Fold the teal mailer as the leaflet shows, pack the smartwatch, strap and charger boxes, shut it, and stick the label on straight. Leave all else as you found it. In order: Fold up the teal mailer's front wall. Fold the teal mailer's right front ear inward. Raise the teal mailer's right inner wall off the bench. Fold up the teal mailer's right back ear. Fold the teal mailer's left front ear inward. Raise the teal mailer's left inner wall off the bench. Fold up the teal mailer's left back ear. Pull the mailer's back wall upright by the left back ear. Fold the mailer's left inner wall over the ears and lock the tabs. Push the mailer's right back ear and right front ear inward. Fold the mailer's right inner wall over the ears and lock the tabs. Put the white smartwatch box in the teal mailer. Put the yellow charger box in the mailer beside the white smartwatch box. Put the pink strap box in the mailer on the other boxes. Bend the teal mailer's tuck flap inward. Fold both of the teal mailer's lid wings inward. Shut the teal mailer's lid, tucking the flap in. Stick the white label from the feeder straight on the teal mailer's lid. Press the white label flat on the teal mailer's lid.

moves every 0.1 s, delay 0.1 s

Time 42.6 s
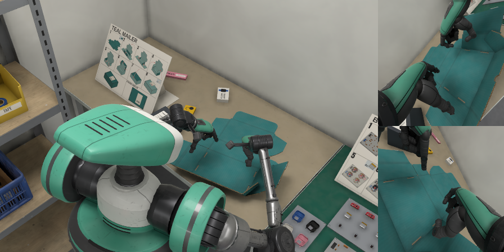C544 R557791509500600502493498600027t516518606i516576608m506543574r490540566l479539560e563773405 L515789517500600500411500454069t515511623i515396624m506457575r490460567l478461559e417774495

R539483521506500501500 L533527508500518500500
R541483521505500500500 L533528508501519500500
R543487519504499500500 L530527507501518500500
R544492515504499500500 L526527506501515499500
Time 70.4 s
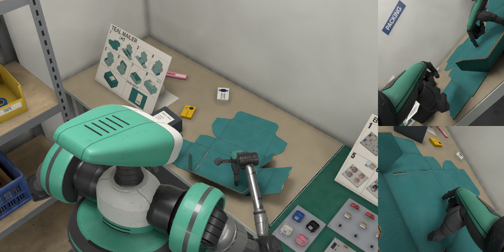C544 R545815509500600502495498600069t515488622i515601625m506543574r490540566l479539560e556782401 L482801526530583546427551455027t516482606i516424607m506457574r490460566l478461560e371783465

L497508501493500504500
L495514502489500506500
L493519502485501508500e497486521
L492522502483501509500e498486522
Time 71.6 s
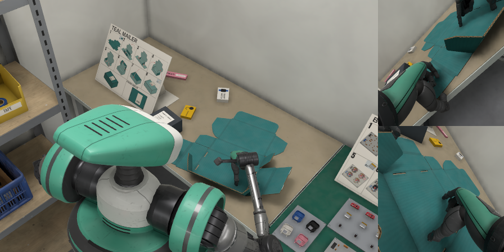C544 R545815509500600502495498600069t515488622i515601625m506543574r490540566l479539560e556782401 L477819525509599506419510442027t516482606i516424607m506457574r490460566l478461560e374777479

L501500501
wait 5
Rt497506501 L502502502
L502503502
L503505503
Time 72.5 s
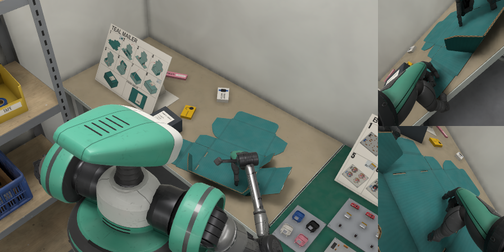C544 R545815509500600502495498600069t515488622i515601625m506543574r490540566l479539560e556782401 L477819526509599506419511442027t516482606i516424607m506457574r490460566l478461560e374778479

L503506503
L502506503
L501508502
L501509502
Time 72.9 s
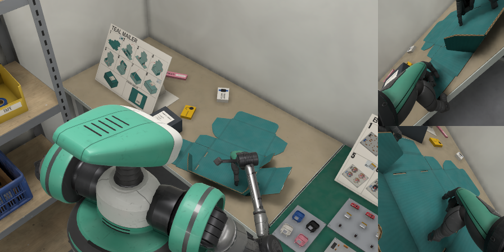C544 R545815508500600502495498600068t515489622i515601625m506543574r490540566l479539560e555782401 L477820526509599506419511442028t516483606i516424607m506457574r490460566l478461560e375778479

hold
Lt501500500
hold
L501509502500500500500
Rt498506501
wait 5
Rt499505501
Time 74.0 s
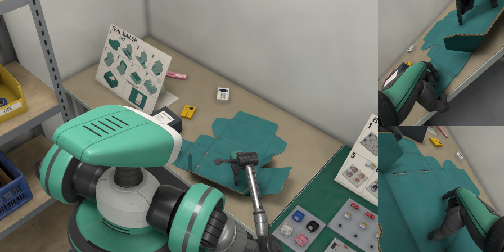C544 R545815508500600501494499600068t515490623i515601625m506543574r490540566l479539560e555782401 L477820526508600506419510442028t516483606i516424607m506457574r490460566l478461560e376778479

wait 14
Ri503488503
Lt502500500
Rt500504501
hold
hold
Ri502489502
Rt499505501
hold
L502508503
L502507505
L503506506
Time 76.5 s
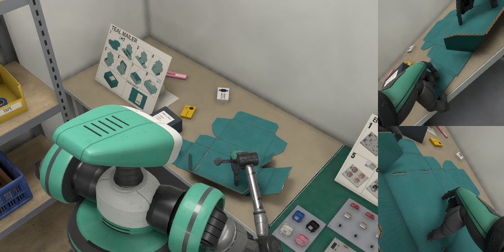C544 R545815508500600502494498600068t515489623i516601625m506543574r490540566l479539560e555782401 L477820527508600506419509442028t517484607i516424607m506457574r490460566l478461560e376778480

L503505506502500498500t500498500
Ri501489503 L502504505505500497500t499498500
L501503504509500495500t498498500
R500513498i501489502 L500501502513500492500
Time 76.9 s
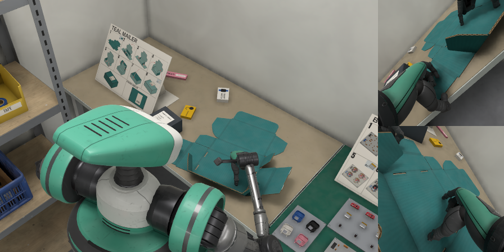C544 R545815508500600502494498600068t515489623i516601625m506543574r490540566l479539560e556782401 L478819528510599509419513442028t518483607i516424607m506457574r490460566l478461560e375778478

L500500501516500491500t497498500
Ri501490502 L500499500517500491500
L500498500516501491500t497499500
Ri502489503 L500497501514501492500t497499500
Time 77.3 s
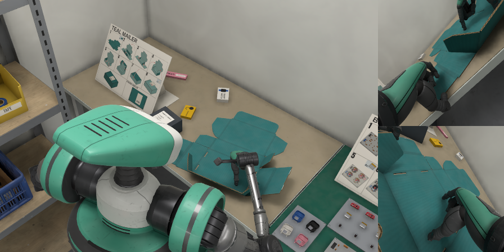C544 R545815508500600502494498600068t515489623i515601625m506543574r490540566l479539560e556782401 L478818528521593529422534447027t517483607i516424607m506457574r490460566l478461560e370781469

L500497501512500494500t497499500
Ri502489502 L500496502510500495500t497499500
L501493502508500496500
Ri501490502 L501490503505500497500t497499499
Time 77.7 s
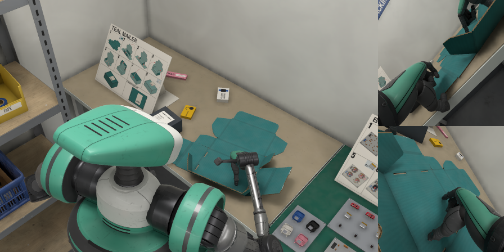C544 R545815509500600502494498600068t515489623i515600625m506543574r490540566l479539560e556782401 L478815528528586543425548454027t517483607i516424607m506457574r490460566l478461560e369783462

L503485503503500498500
L505479503
L506478502
L506482501
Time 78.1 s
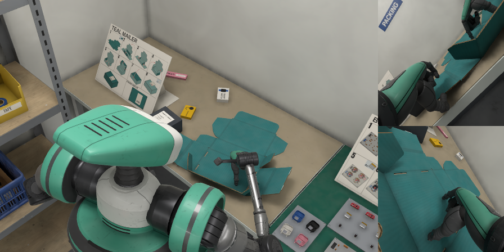C544 R545815509500600502494498600068t515489623i515601625m506543574r490540566l479539560e555782401 L479809528530583546427551455027t516483606i516424607m506457574r490460566l478461560e369783463

L505489501
Ri502489503
L502498503
Ri503489502
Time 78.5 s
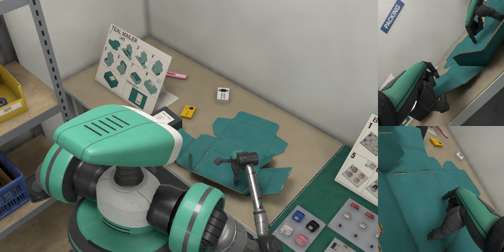C544 R545815509500600502494498600068t515489623i515600625m506543574r490540566l479539560e555782401 L480805528530583546427551455028t515483607i516424607m506457574r490460566l478461560e370783464

Ri503490502
Ri503491502
hold
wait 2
Lt499498499
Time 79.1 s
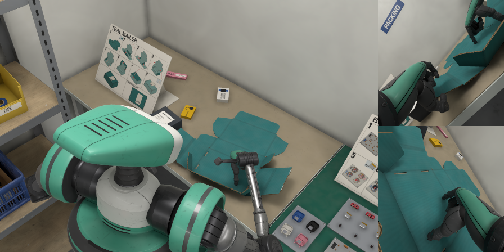C544 R545815509500600502495498600068t515489623i515600625m506543574r490540566l479539560e555782401 L480805528530583546427551455027t515482606i516424607m506457574r490460566l478461560e370783464

Ri502490502
hold
Ri502489502
hold
Lt500499499
hold
Lt500499500
Rt498505501
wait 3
Rt498505500
hold
Lt499499499
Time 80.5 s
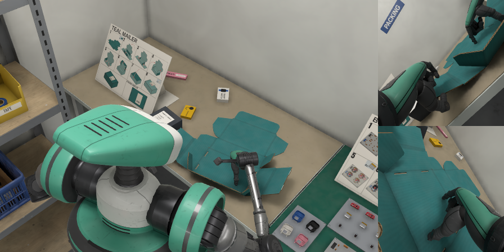C544 R545815509500600502495498600068t515489623i515601625m506543574r490540566l479539560e555782401 L480805528530583546427551455027t516482607i516424607m506457574r490460566l478461560e370783464

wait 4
Rt497505501
Lt499500500
hold
hold
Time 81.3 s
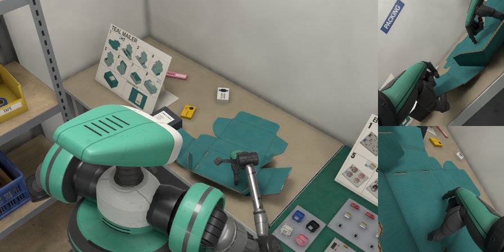C544 R545815509500600502495498600068t515489622i515601625m506543574r490540566l479539560e555782401 L480805528530583546427551455028t516483607i516424607m506457574r490460566l478461560e370783464

hold
L504496502
L507490502500501500500
L512482500500502501500
Ri503489503 L516478498500503502500t499498499e508495520
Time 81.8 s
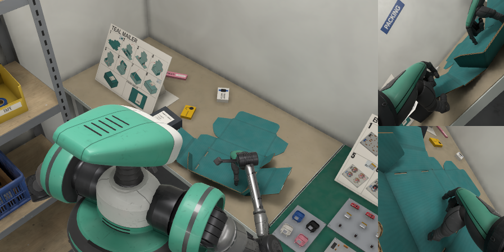C544 R545815509500600502495498600067t515490623i515601625m506543574r490540566l479539560e555782401 L481802528530583546426551456028t516484607i516424607m506457574r490460566l478461560e371783466

L520476495500506503500
L523478493500510505500
L525481491499514508500
L527484490499516509500t500498499
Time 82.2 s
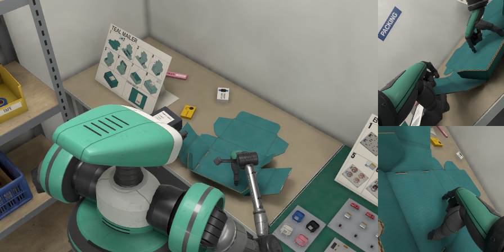C544 R545815509500600501495499600067t515490623i515601625m506543574r490540566l479539560e555782401 L488793524530585543420547463028t516483607i516424607m506457574r490460566l478461560e375779477

L528487489499517510500
L528489487498518509500
L528491486498518509500
L528493486498516508500
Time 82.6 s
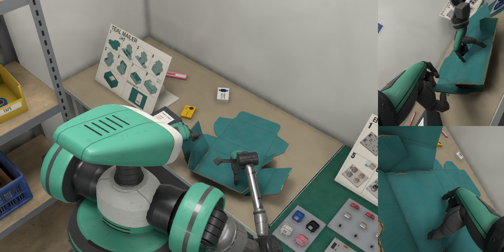C544 R545815509500600501495499600067t516490623i515600625m506543574r490540566l479539560e555782401 L499789519528590535408535483026t516481606i516424607m506457574r490460566l478461560e384774489

L529495485497513507500
L529498485496509505500t501501500
L529500486496505504500t501501500
L528503486497502502500
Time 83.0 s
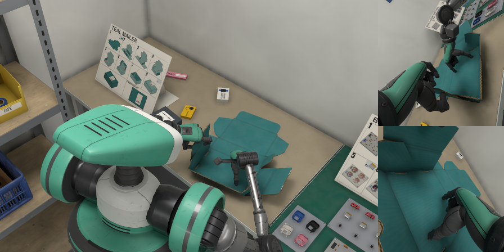C544 R545815509500600501495499600067t516490623i515600625m506543574r490540566l479539560e555782401 L510787512525593527404526498027t515482606i516424607m506456574r490460566l478461560e397773495

L523503489498500501500
Rt496504500 L515503493
L502498501t501500500
L491494506
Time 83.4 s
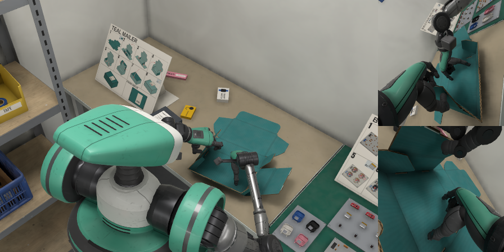C544 R545815509500600501495499600067t516490623i515600625m506543574r490540566l479539560e555782401 L517788508523594525403525498027t516483606i516424607m506456574r490460566l478461560e403774495

L484487509
L484482508499500500500
L488480509498498501500
L492482513496496502500
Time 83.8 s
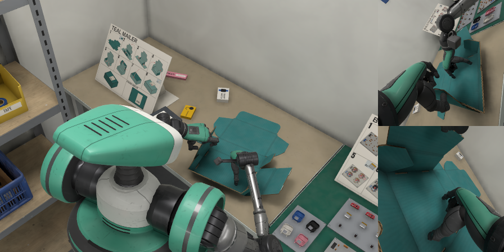C544 R545815509500600501495498600067t515490623i515600625m506543574r490540566l479539560e555782401 L511782511524594524403525498027t516483606i516424607m506456574r490460566l478461560e398771497

L497487521492493504500
L499492531488490505500
L501496536486489506500
L502499540486488505500
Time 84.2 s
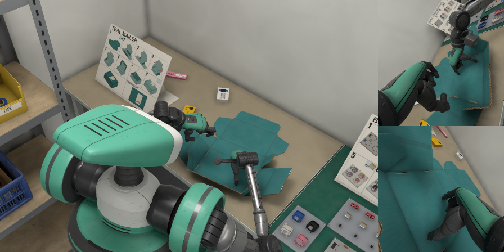C544 R545815509500600501495499600067t515490623i515600625m506543574r490540566l479539560e555782401 L509777519517598515403519485027t517483606i516424607m506456574r490460566l478461560e403767500

L504502543489488504500
L505504548493488503500
L506506552497489502500
L507508554500490500500
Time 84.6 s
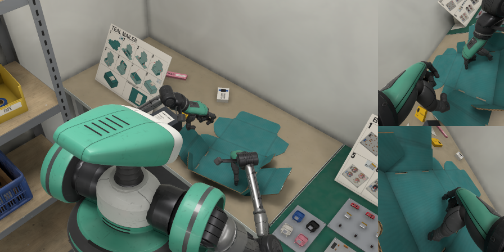C544 R545815509500600501495499600067t515490623i515600625m506543574r490540566l479539560e555782401 L510778536510599503406510467027t517483606i516424607m506456574r490460566l478461560e410763503

L507510555501490500500
Ri502489502 L507512553501490500500
L505521544501492500500
L502533534502495500500
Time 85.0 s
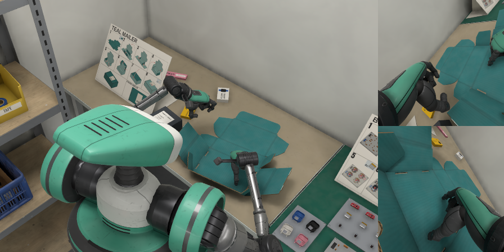C544 R545815509500600502495498600067t515490623i515600625m506543574r490540566l479539560e555782401 L513782557509600503411509455027t517483606i516424607m506456574r490460566l478461560e418759505

L499545523
Rt495505501 L498552514
L499557506
L500555502
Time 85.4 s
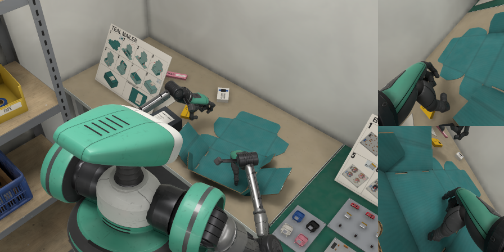C544 R545815509500600502495498600067t515489623i515600625m506543574r490540566l479539560e555782401 L512800565509600504412510453027t517483606i516424607m506456574r490460566l478461560e421764502

L500544501
L500531501
L501516501
Rt496505500 L501507500500499500500
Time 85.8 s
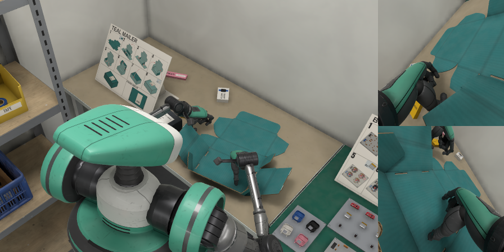C544 R545815509500600502495498600067t515490623i515600625m506543574r490540566l479539560e555782401 L512816565509600505412510453027t517483606i516424607m506456574r490460566l478461560e422767499

hold
L500500501
hold
Ri503489503
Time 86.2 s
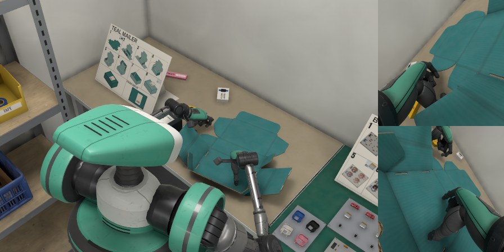C544 R545815509500600502495498600067t515490623i515600625m506543574r490540566l479539560e555782401 L512816565509599505413510452027t517483606i516424607m506456574r490460566l478461560e422768499

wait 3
Ri503490502
hold
hold
L502502501
L503504501
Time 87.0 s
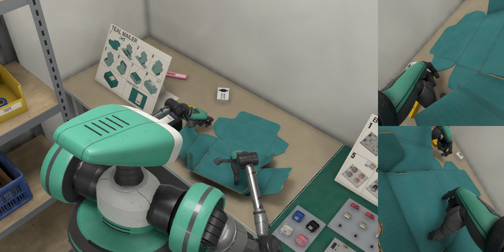C544 R545815509500600501495498600067t515490623i515600625m506543574r490540566l479539560e555782401 L512816565509599505413510452027t517483606i516424607m506456574r490460566l478461560e422768499

L504506501500501500500
L505508501
L505509501500501500500
L505509501
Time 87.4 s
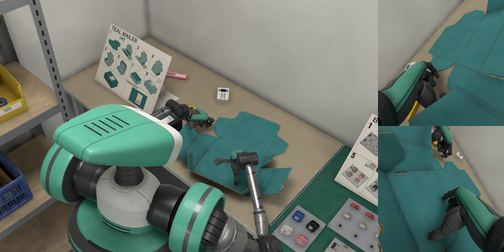C544 R545815509500600501495498600067t515490623i515600625m506543574r490540566l479539560e555782401 L513818565509599505412510453027t517483606i516424607m506456574r490460566l478461560e424768499

L503507501
L503507500
L503507500
L503507500
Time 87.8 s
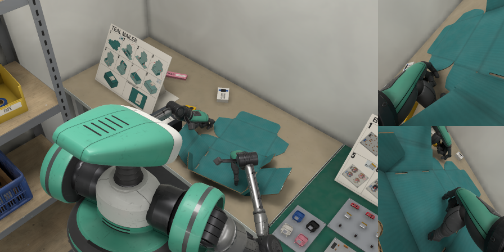C544 R545815509500600502495498600067t515490623i515600625m506543574r490540566l479539560e555782401 L513820565510599505412511454027t517483606i516424607m506456574r490460566l478461560e425767498

L503506499
hold
hold
hold
hold
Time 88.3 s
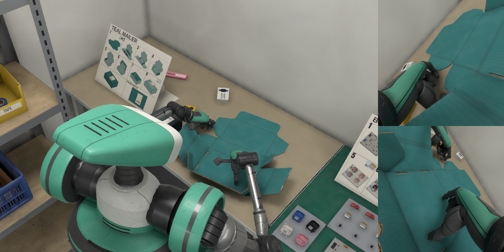C544 R545815509500600502495498600067t515490623i515600625m506543574r490540566l479539560e555782401 L514820565509599503412510454027t517483606i516424607m506456574r490460566l478461560e425767498

hold
R499513497 L501504499 B501500501
R498513495 L500504497 B503499501
R495513493 L497504495 B506498500
R493513491t497505501i503489502 L494504493e483507499 B509497500
R491513488 L493504491 B512496500
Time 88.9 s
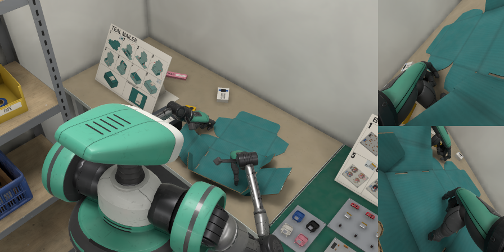C544 R545815509500600502495498600067t514490623i515600625m506543574r490540566l479539560e557782401 L514820564509600504412510454027t517483606i516424607m506456574r490460566l478461560e424768500

R490513487 L492504490 B513496500
R490513487 L492504489 B513496499
R492513488t498505501 L493504490t499500500 B512496499
R493513489 L494504491 B510497500
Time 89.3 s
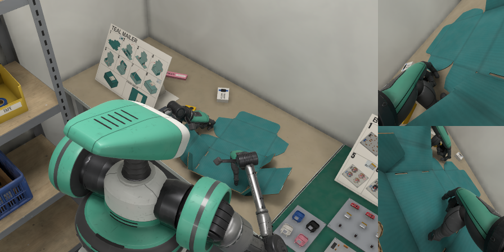C544 R545815509500600502495498600067t514490623i516600625m506543574r490540566l479539560e560783402 L514820565509599504412510454027t516483606i516424607m506456574r490460566l478461560e421771503

R496513492 L497504494 B507498500
R498513494
hold
Ri502490502
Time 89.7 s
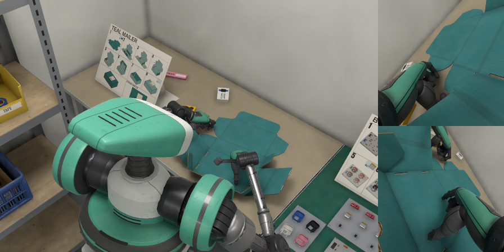C544 R545815509500600502495498600066t515490623i516600625m506543574r490540566l479539560e561783402 L514820565509600504412510454027t516483606i516424607m506456574r490460566l478461560e421772504

R500513497
Ri501490502
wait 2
R501501501500500500500 L501501501500500500500t501500500
hold
Rt499503500
Rt501499500i500495501
